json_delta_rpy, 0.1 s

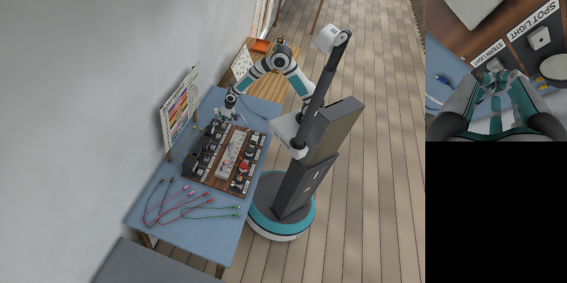R 462 328 879, 11 6 -99, 77 62 12, 0, tips 0 -8 144, 8 -2 145, 4 8 145, -5 6 145, -8 -3 145. Base. Camera -632 1113 2196, 55 -35 -76, -49 -87 4

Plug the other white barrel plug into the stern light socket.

{"arm": {"position": {"x": 2.2, "y": 0.3, "z": -1.3}, "grip": 0.24}}
